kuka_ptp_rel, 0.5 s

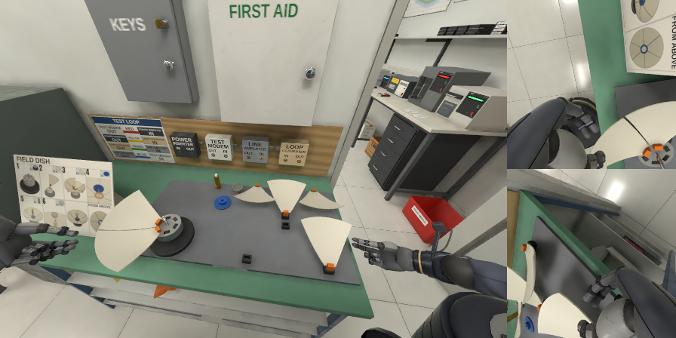R joints 80 116 -128 109 -2 28 -159, 315 -451 929, 63 78 -6, 33 -34 -88, 26, tips 15 26 125, 23 68 126, 6 67 126, -10 40 66, -21 39 60. L joints 62 70 -53 87 -77 95 -69, 507 364 1050, 4 -86 -50, 9 -50 86, 26, tips 15 -26 125, 23 -68 126, 7 -67 125, -10 -40 66, -21 -39 60. Torso joints 743. Base. Camera 133 -26 1468, 76 -24 -61, -30 -95 0

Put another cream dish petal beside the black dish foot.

R: PTP_REL {A1 2.12, A2 -5.06, A3 -0.51, A4 0.92, A5 1.38, A6 -5.35, A7 1.64}
L: PTP_REL {A1 0.00, A2 0.03, A3 0.01, A4 0.06, A5 0.01, A6 -0.01, A7 0.03}
L: GRIP(26.2)
